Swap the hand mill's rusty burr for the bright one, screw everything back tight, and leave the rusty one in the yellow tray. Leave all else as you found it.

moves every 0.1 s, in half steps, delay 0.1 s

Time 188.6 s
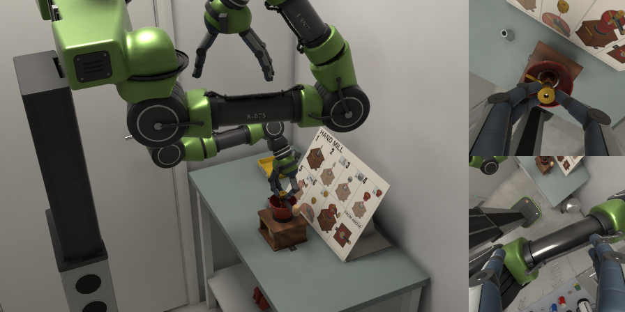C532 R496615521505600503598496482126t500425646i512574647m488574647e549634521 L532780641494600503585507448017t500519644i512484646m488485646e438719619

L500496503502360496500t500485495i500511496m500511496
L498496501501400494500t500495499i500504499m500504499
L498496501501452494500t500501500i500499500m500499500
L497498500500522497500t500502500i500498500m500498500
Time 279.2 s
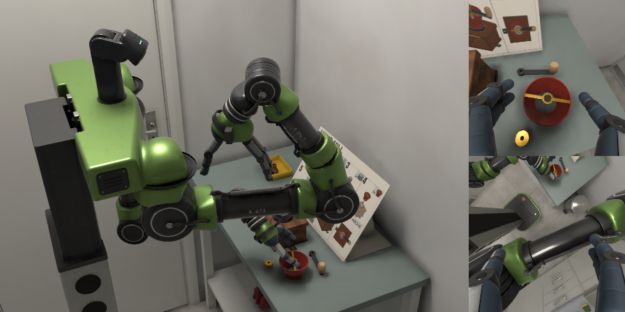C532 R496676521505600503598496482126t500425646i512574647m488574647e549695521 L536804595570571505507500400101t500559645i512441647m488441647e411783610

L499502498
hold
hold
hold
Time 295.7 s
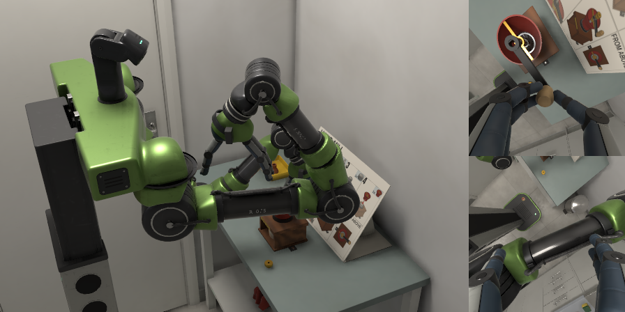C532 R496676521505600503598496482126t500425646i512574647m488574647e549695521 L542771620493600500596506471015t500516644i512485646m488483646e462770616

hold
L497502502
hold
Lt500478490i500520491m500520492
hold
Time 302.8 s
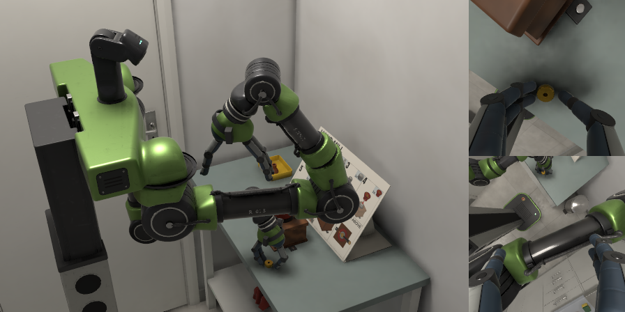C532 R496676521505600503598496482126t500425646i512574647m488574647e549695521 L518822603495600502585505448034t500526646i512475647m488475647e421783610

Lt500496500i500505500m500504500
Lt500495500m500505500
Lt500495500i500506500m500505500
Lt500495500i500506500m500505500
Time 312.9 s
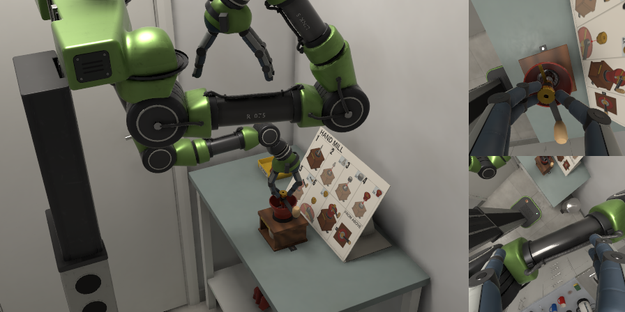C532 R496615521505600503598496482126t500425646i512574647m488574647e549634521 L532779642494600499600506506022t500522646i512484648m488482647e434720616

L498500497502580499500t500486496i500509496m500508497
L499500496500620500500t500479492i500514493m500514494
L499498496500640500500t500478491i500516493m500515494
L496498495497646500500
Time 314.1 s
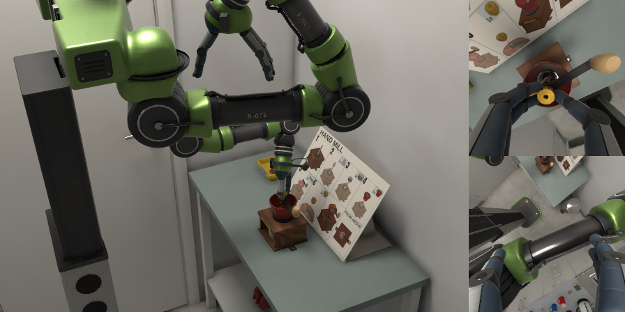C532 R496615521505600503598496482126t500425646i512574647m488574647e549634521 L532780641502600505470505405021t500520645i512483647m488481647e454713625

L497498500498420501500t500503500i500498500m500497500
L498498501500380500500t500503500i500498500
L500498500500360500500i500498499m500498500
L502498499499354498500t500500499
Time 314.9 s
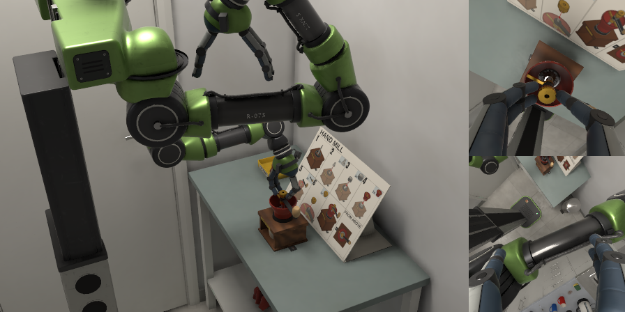C532 R496615521505600503598496482126t500425646i512574647m488574647e549634521 L532780641493600503585507448027t500523645i512479646m488478647e439719619

L501496502502362496500t500497501m500505500
L501496502502400496500t500501500i500504500m500505500
L502498499502452496500i500504500m500505500
L499498498500522497500i500504501m500501500
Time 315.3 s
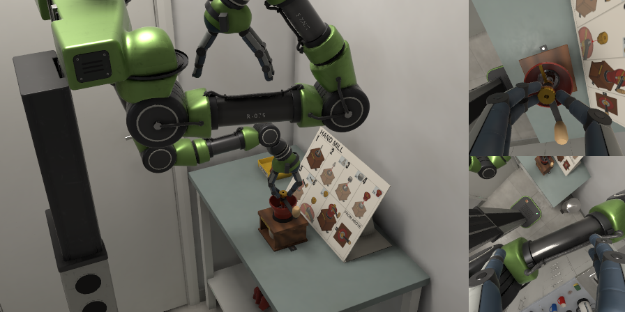C532 R496615521505600503598496482126t500425646i512574647m488574647e549634521 L532780641494600499600506506023t500523645i512484647m488483647e434720616

L499498498500580497500t500494498i500502499m500504498
L499498498499620498500t500486496i500508497m500510496
L500500497499638498500t500479492i500514494m500515494
L500498497499646498500t500479492i500515494m500515494
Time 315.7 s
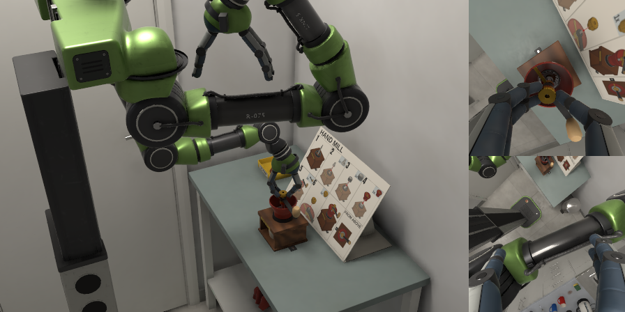C532 R496615521505600503598496482126t500425646i512574647m488574647e549634521 L532780641494600503590506456018t500520645i512485646m488485646e437720618

L498498497499648498500m500516494
L498496497499648498500i500516493
L496496498497646500500
L496498498497646500500
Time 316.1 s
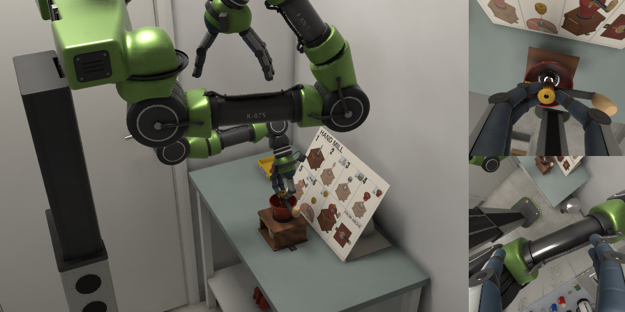C532 R496615521505600503598496482126t500425646i512574647m488574647e549634521 L531780641499600507520507402017t500519644i512485646m488485646e447716623

L496498498496638501500
L496496498497602502500
hold
hold
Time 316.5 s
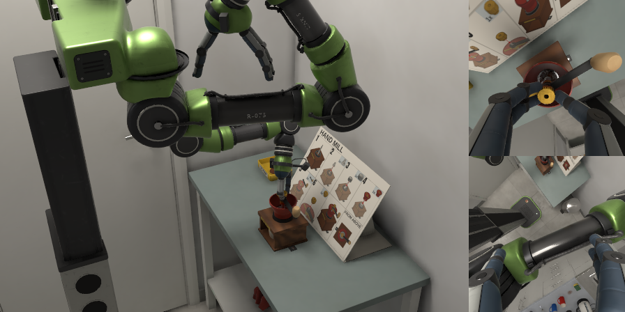C532 R496615521505600503598496482126t500425646i512574647m488574647e549634521 L531780641502600505467505406017t500519644i512484646m488484646e455712625

L496496498500506500500
hold
hold
hold
Lt500490497i500508497m500509497
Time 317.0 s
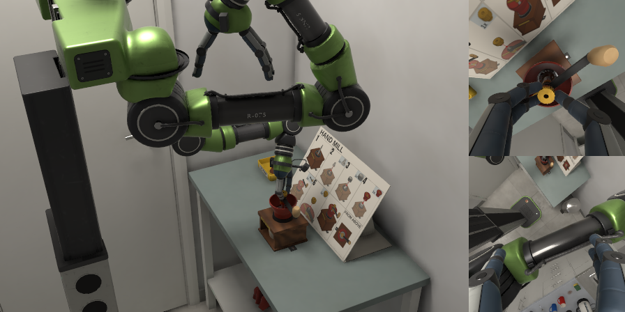C532 R496615521505600503598496482126t500425646i512574647m488574647e549634521 L531780641502600505465505406017t500519644i512484646m488484647e455712625

L497498500500490500500t500501500i500501500m500501500
L499498498500454500500t500502500i500499500m500499500
L499498498500410500500t500503500i500498500m500498500
L499498498500378500500t500503500i500496500m500497500
L500498500499360498500
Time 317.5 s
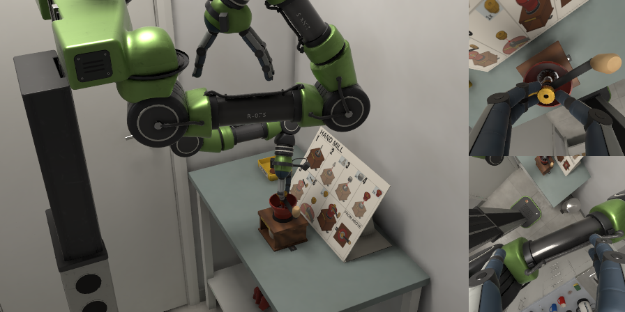C532 R496615521505600503598496482126t500425646i512574647m488574647e549634521 L532780641500600506492506400023t500522645i512482647m488481647e451714624

L500498500499356498500
L500498500499354498500t500499500i500497500m500496500
L501498502500354497500t500500501
L501498502500352497500t500497501i500505500m500506500
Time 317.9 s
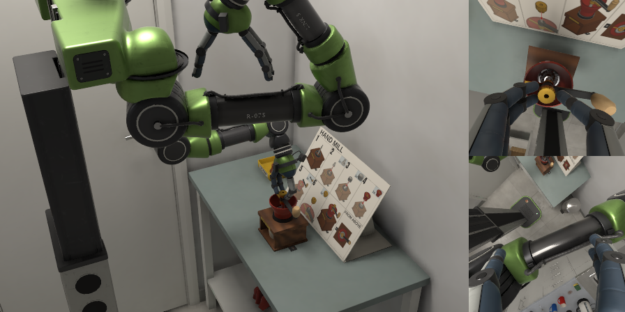C532 R496615521505600503598496482126t500425646i512574647m488574647e549634521 L531780641495600504565506425028t500523645i512478647m488478647e441718620

L501498502502352496500t500496501i500505500m500506500
L500498500502362496500t500495500i500505500m500506500
L500496500502400496500t500500499i500506500m500507500
L500496500502452496500t500501499m500502499
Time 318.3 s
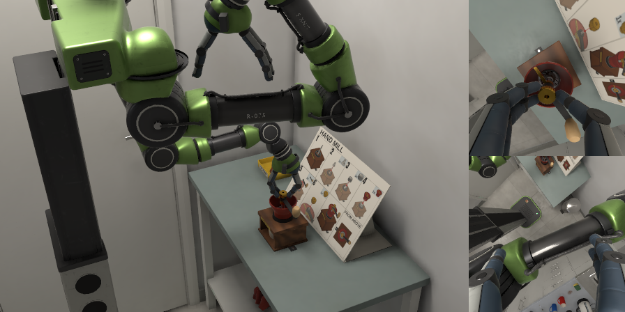C532 R496615521505600503598496482126t500425646i512574647m488574647e549634521 L532780641494600500600506500022t500521646i512483647m488483648e435720616

L500498500500522497500t500494498i500503499m500505498
L499500498499582498500t500484495i500508496m500511495
L500498497500620500500t500478492i500513494m500516494
L499498498499638498500t500482493i500512495m500514494
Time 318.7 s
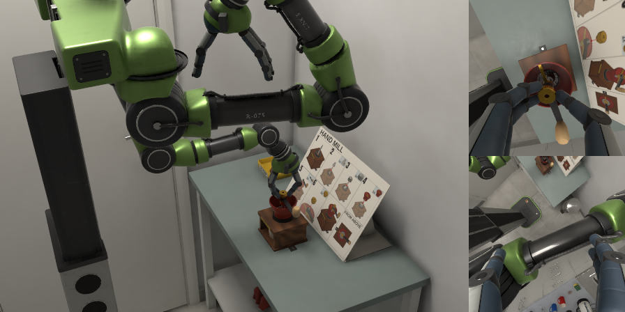C532 R496615521505600503598496482126t500425646i512574647m488574647e549634521 L532780641494600502596506474018t500520645i512484646m488484647e436720617

L498498497499646498500t500481493i500513495m500515494
L498498497499648498500t500480492i500515494m500517493
L496496498497648500500t500479491i500516493
L496496498497648500500
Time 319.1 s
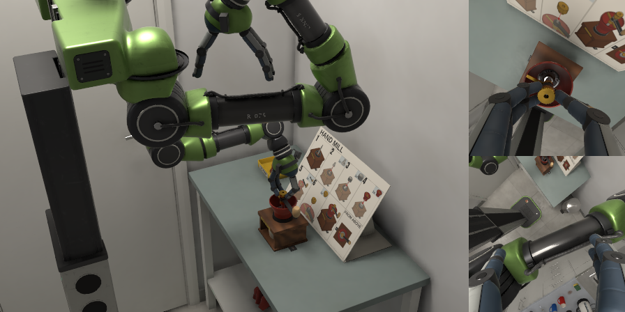C532 R496615521505600503598496482126t500425646i512574647m488574647e549634521 L532780641497600506549507413018t500519645i512484646m488484647e444717621

L497496500496648501500
L496496498496640501500t500484494i500512495m500513495
L496496498497602502500t500495499i500504499m500505499
L496496498498550501500t500501500i500499500m500499500
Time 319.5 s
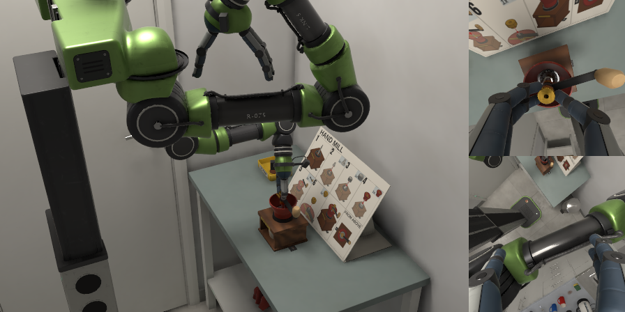C532 R496615521505600503598496482126t500425646i512574647m488574647e549634521 L531780641502600506483506402018t500519645i512484646m488484647e454713625

L499498498498480501500t500502500i500498500m500498500
L499498498500420500500t500503500i500497500m500497500
L500498500500380500500t500504500i500496500m500497500
L499498498500362500500t500505500i500495500m500495499
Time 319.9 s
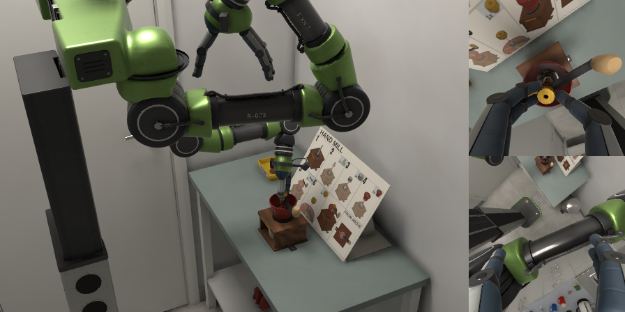C532 R496615521505600503598496482126t500425646i512574647m488574647e549634521 L532780641500600506493506400024t500522645i512481647m488480647e451714624

L499498498499356498500t500502500
L500498500499354498500
L498498501499354498500t500499500m500499500
L500498503500354497500t500496500i500505500m500504500
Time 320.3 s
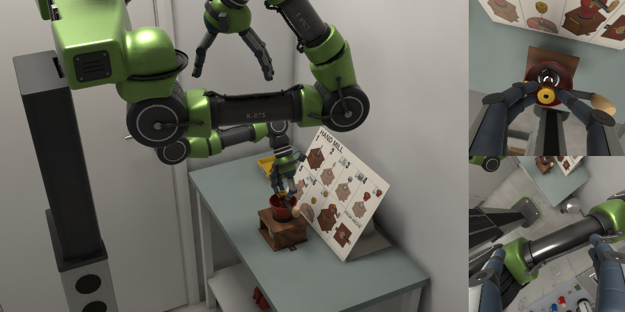C532 R496615521505600503598496482126t500425646i512574647m488574647e549634521 L532780641495600504573506432031t500525645i512477647m488476646e441718620

L498498501500354497500t500495500m500505500
L500498500500362497500t500495500i500505500m500505500
L500498500502402496500t500500501i500505500m500505500
L502498499502452496500t500501500i500505500m500505500
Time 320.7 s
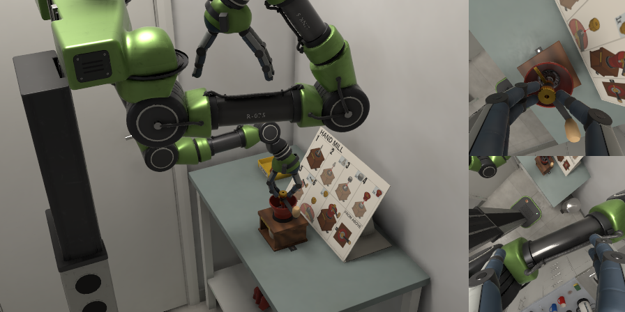C532 R496615521505600503598496482126t500425646i512574647m488574647e549634521 L532780641493600500600507494023t500522646i512482647m488481647e435720616

L499498498500524497500t500499500i500501500m500501500
L499498498500580500500t500490497i500506498m500506498
L499500498500620500500t500482493i500512495m500511495
L498500497500638500500t500478490i500517492m500515493
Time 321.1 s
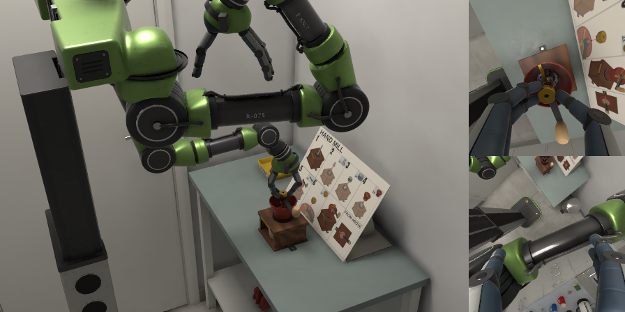C532 R496615521505600503598496482126t500425646i512574647m488574647e549634521 L532780641494600501598506483020t500520646i512483647m488483646e436720617

L498498497499646498500i500516493m500515494
L498496497496648498500i500516493
L496496498496648498500t500480492
L496496498497646500500
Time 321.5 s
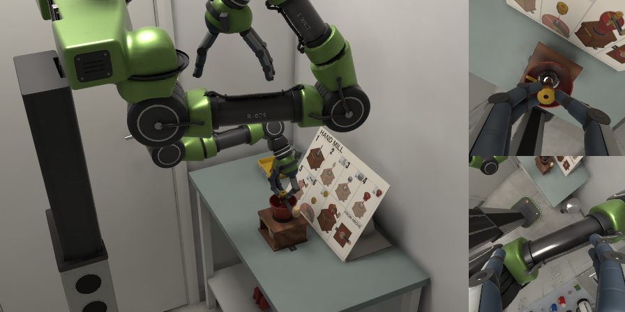C532 R496615521505600503598496482126t500425646i512574647m488574647e549634521 L532780641497600506548506413017t500519645i512484646m488484646e444717622

L494496499497646500500
L494496499498638501500
L494496499498602501500
hold
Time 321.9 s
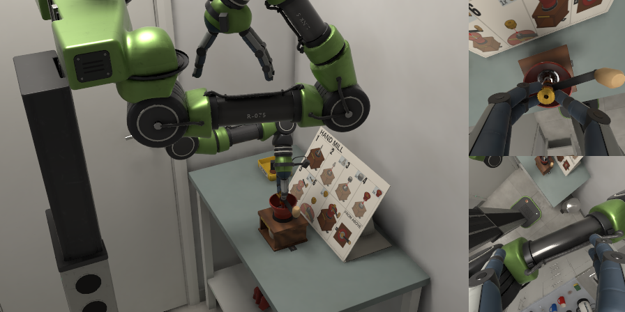C532 R496615521505600503598496482126t500425646i512574647m488574647e549634521 L532780641502600506482506402018t500519645i512484646m488484646e454713625

hold
hold
hold
hold
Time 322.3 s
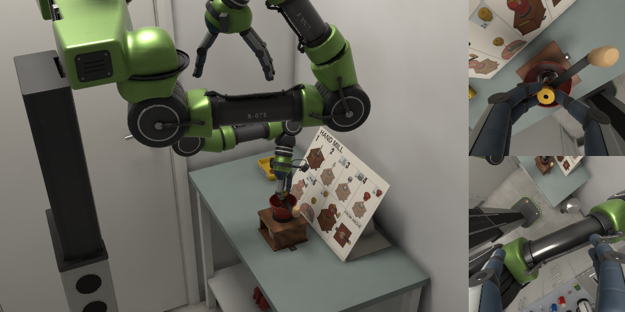C532 R496615521505600503598496482126t500425646i512574647m488574647e549634521 L531780641502600505466505406018t500519645i512484646m488484646e455712625

Lt500490496i500509497m500508497
L497496500500490500500t500501500i500501500m500501500
L497498500500454500500t500502500i500499500m500499500
L499498498500412500500t500502500i500498500m500498500
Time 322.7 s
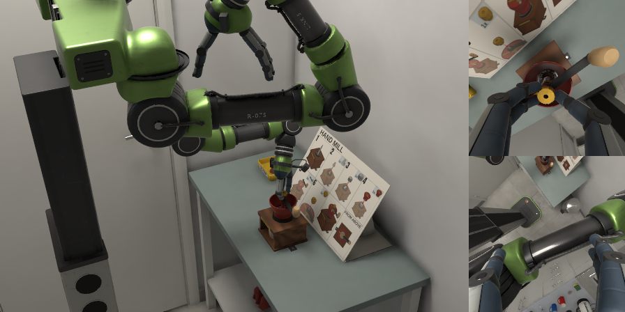C532 R496615521505600503598496482126t500425646i512574647m488574647e549634521 L531780641501600505477506403022t500521645i512482647m488482646e455712625

L499498498500378500500t500503500i500496500m500497500
L500498500499362498500m500497500
L500498500499356498500
L500498500499354498500i500497500m500498500
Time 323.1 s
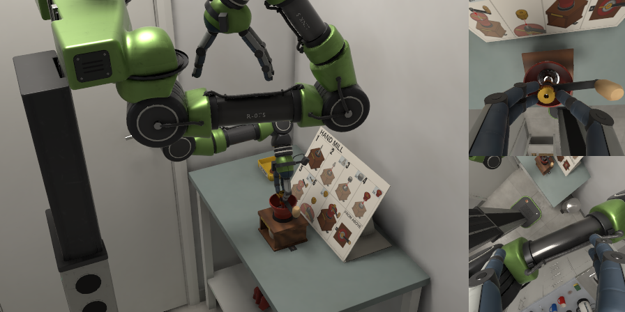C532 R496615521505600503598496482126t500425646i512574647m488574647e549634521 L531780641497600505540506409027t500523645i512479647m488479646e446717622

L500498500499354498500m500498500
L500498500500354497500t500497501i500505500m500504501
L501498502500354497500t500496501m500505500
L501498502502362496500t500496500m500505500
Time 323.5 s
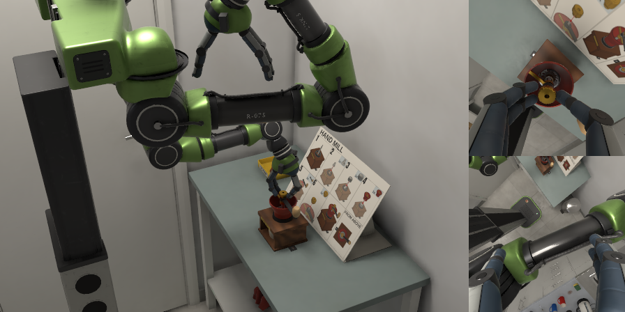C532 R496615521505600503598496482126t500425646i512574647m488574647e549634521 L532780641493600501594507466024t500522646i512481647m488481647e437720618

L501498502502400496500t500501500i500506500m500506500
L500498500502452496500i500506500m500505500
L499498498500524497500t500494498i500503498m500504498
L500498497500582500500t500485495i500509496m500510496
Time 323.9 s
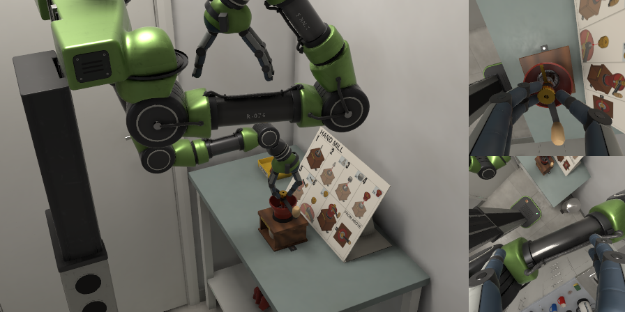C532 R496615521505600503598496482126t500425646i512574647m488574647e549634521 L531780641495600500600505498020t500521646i512485647m488483647e434721616

L500498497500620500500t500478491i500514493m500515493
L499498496500638500500t500478490i500516493m500516493
L498498497499644498500t500479491m500516493
L498496497498648497500
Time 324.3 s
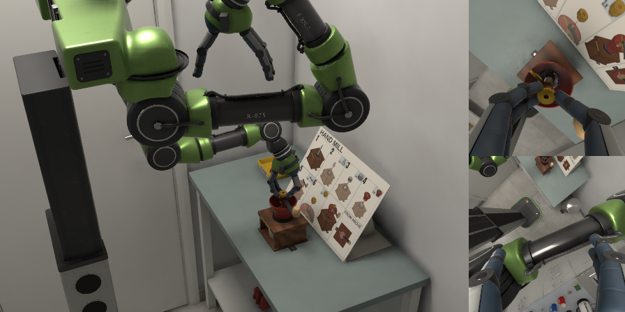C532 R496615521505600503598496482126t500425646i512574647m488574647e549634521 L532780641495600504579507439018t500519644i512485646m488484646e439719619

L496496498496648498500t500480492
L496496498497648500500
L496496498498646501500
L496496498498638501500t500485494i500512495m500512495
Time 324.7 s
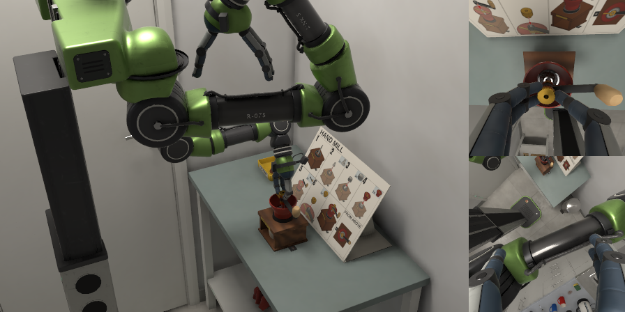C532 R496615521505600503598496482126t500425646i512574647m488574647e549634521 L532780641500600506509506401018t500519645i512485646m488484646e449715624

L496496498498600501500t500495499i500504499m500504499
L496496498498548501500t500501500i500499500m500499500
L497496500498476501500t500502500i500498500m500498500
L497498500498418501500t500503500i500497500m500497500
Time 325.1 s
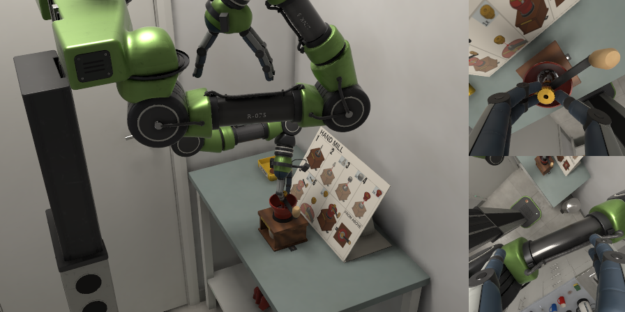C532 R496615521505600503598496482126t500425646i512574647m488574647e549634521 L531780641501600505478506403023t500521645i512482647m488481647e454713625

L500498500500380500500t500503500i500497500
L500498500500362500500t500503500m500498500
L500498500499356498500t500501500i500496500m500497500
L500498500499354498500
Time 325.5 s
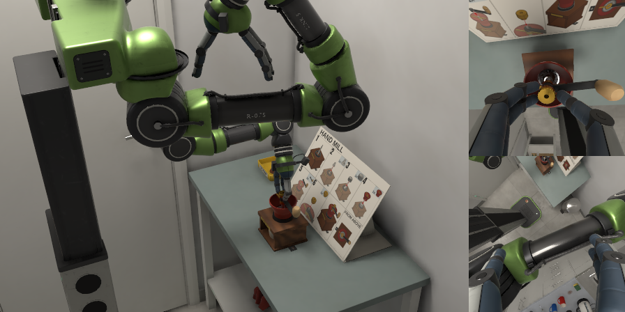C532 R496615521505600503598496482126t500425646i512574647m488574647e549634521 L532780641496600505549506413029t500524645i512479647m488478647e446716622

L500498500500354497500
L500498500500354497500t500497501i500505500m500505500
L500498500500354497500t500496501
L500498500502362496500t500496500i500505500m500506500
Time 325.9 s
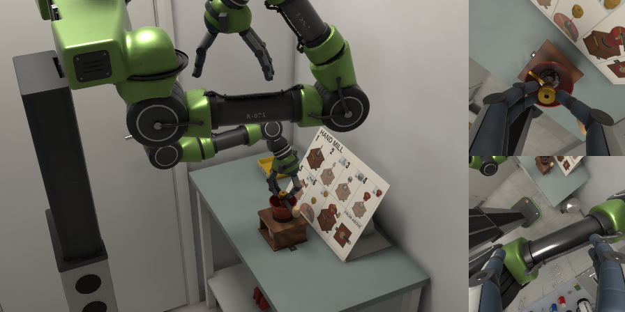C532 R496615521505600503598496482126t500425646i512574647m488574647e549634521 L532780641493600501594507466024t500522646i512481647m488481647e437720618

L501498502502400496500t500499500i500505500m500506500
L500498500502452496500i500505500m500506500
L499498498500522497500t500495498i500503498m500504498
L499498498500582500500t500487495i500509496m500510495
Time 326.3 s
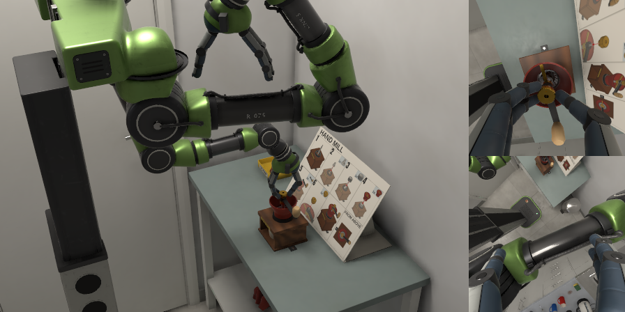C532 R496615521505600503598496482126t500425646i512574647m488574647e549634521 L531780641494600500600506498020t500521645i512484647m488484647e434720616

L500500497500620500500t500479491i500514494m500515493
L500498497499638498500t500478491i500515494m500515494
L498496497498644497500i500515494m500515494
L498496497498648497500t500480492
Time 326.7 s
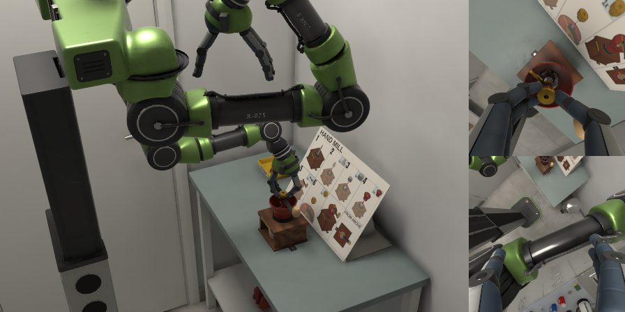C532 R496615521505600503598496482126t500425646i512574647m488574647e549634521 L532780641495600504579507439017t500519644i512484646m488484646e439719619

L496496498497648500500
L496496498497648500500
L496496498497646500500
L496496498497638500500
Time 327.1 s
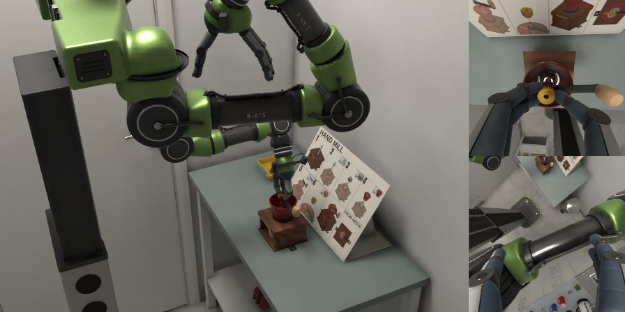C532 R496615521505600503598496482126t500425646i512574647m488574647e549634521 L532780641500600506509506401017t500519644i512484646m488484646e449715624

L496496498498600501500
L496496498498558501500
hold
hold
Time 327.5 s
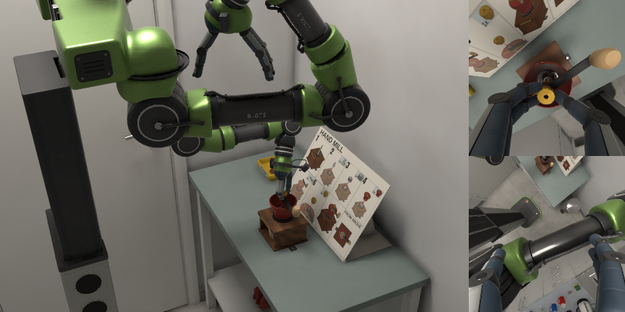C532 R496615521505600503598496482126t500425646i512574647m488574647e549634521 L531780641502600505466505406017t500519644i512484646m488484646e455712625

hold
hold
L497496500500498500500t500490496i500508497m500508497
L497496500500490500500t500501500i500501500m500501500
L497496500500454500500t500502500i500499500m500499500
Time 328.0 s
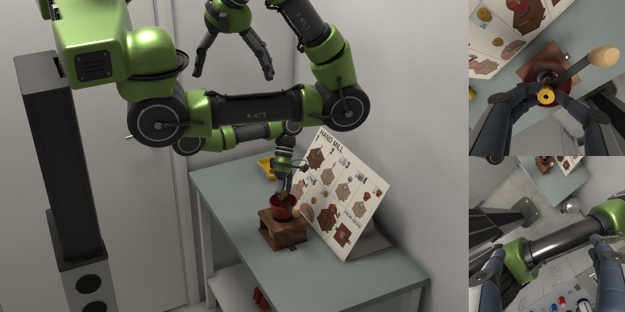C532 R496615521505600503598496482126t500425646i512574647m488574647e549634521 L531780641502600505466505406018t500519644i512483646m488483647e455712625

L499498498500412500500t500503500i500498500m500498500
L499498498500378500500t500503500i500496500m500497500
L500498500500362500500
L500498500499356498500m500498500
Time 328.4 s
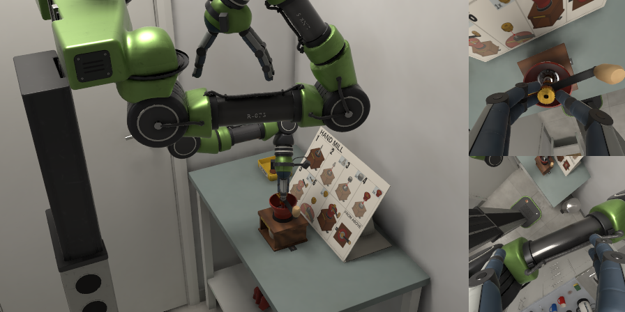C532 R496615521505600503598496482126t500425646i512574647m488574647e549634521 L532780641499600506511506401025t500523645i512480647m488480647e448715623

L500498500499354498500i500497500m500497500
L500498500500354497500
L500498500500354497500t500497501i500505500m500505500
L500498500500354497500i500505500
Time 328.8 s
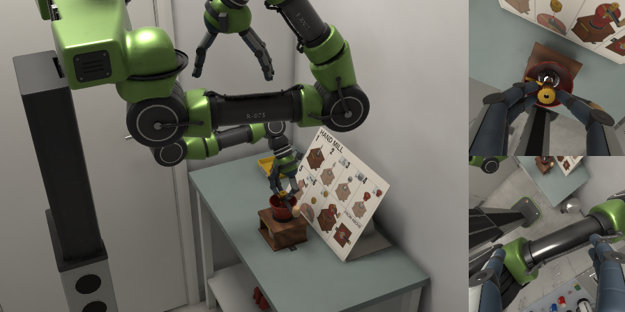C532 R496615521505600503598496482126t500425646i512574647m488574647e549634521 L532780641494600503580507440029t500523645i512478647m488478647e439719619

L501498502500362497500t500496501i500505500m500506500
L501498502502400496500t500500499i500505500m500506500
L501498502502452496500i500505500m500501500
L499498498500522497500t500494498i500503499m500506498
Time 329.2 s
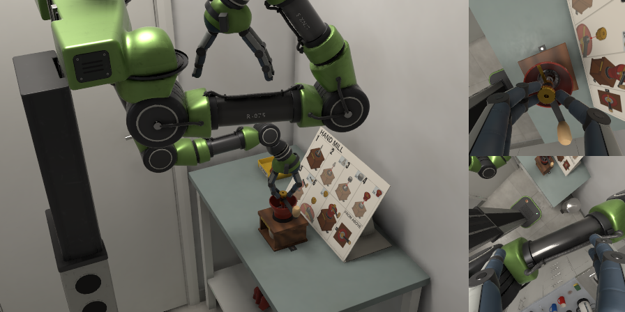C532 R496615521505600503598496482126t500425646i512574647m488574647e549634521 L532780642494600499600506506022t500522645i512483647m488482648e434720616

L498500497500580500500t500486496i500509496m500512495
L498500497500620500500t500479492i500515493m500517493
L498498497499640498500t500478491i500516493m500518493
L498498497499646498500i500515494m500517493
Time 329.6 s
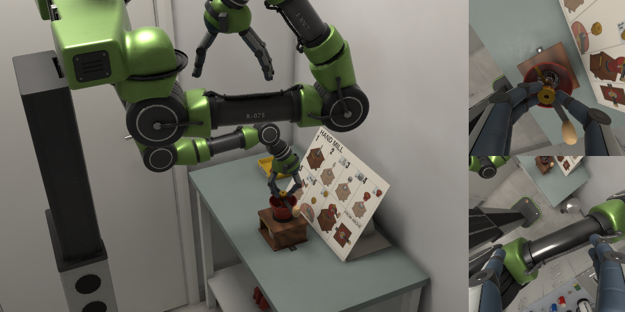C532 R496615521505600503598496482126t500425646i512574647m488574647e549634521 L532780641494600502594507465018t500519645i512485646m488484647e437720618

L496498495499648498500i500514494
L495498496497646500500
L495496496497646500500
L494498499497646500500
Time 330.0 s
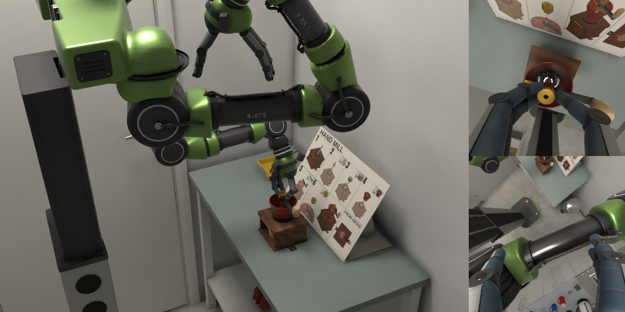C532 R496615521505600503598496482126t500425646i512574647m488574647e549634521 L532780641498600506539506408017t500519644i512485646m488484647e447716623

L494498499497640500500t500484494i500511496m500513495
L494496499498600501500t500495499i500504499m500505499
L494496499498548501500t500501500i500499500m500499500
L497498500498476501500t500502500i500498500m500498500
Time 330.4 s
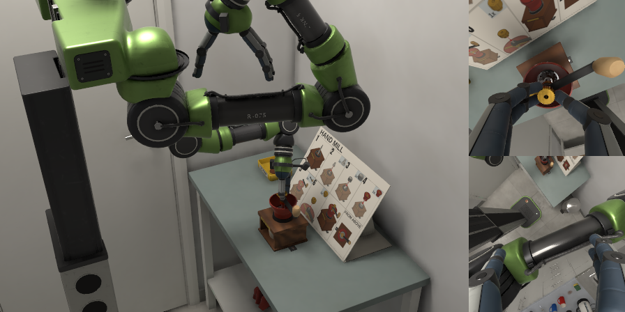C532 R496615521505600503598496482126t500425646i512574647m488574647e549634521 L531780641502600505471506404019t500520645i512484647m488483647e454713625

L498498501498420501500t500503500i500498500m500497500
L500498500500380500500t500503500i500497500m500497500
L500498500500362500500t500503500
L502498499500354500500i500497500m500497500
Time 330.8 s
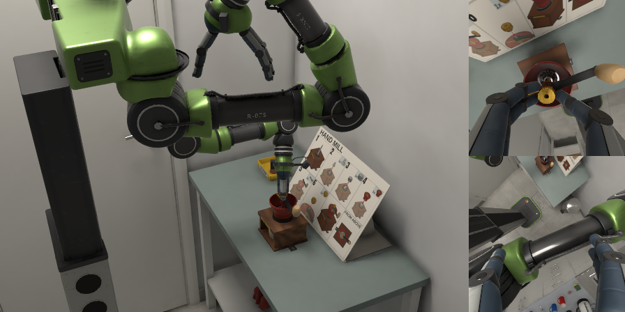C532 R496615521505600503598496482126t500425646i512574647m488574647e549634521 L532780641499600506511506401026t500523645i512481647m488479647e448715623

L500498500499354498500t500500501i500497500m500497499
L500498500500352497500m500498499
L500498500500354497500t500497500i500505500m500506499
L500498500500354497500t500495500i500505500m500505500
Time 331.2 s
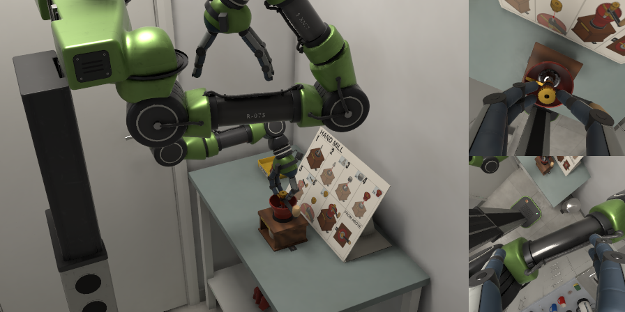C532 R496615521505600503598496482126t500425646i512574647m488574647e549634521 L531780641494600503580507440029t500524646i512478647m488477647e439719619

L501496502502362496500t500494500i500505500m500505500
L501496502501400494500t500500499i500505500m500505500
L501496502502452496500t500501499i500505500m500505500
L499498498500524497500t500497499i500501499m500501499
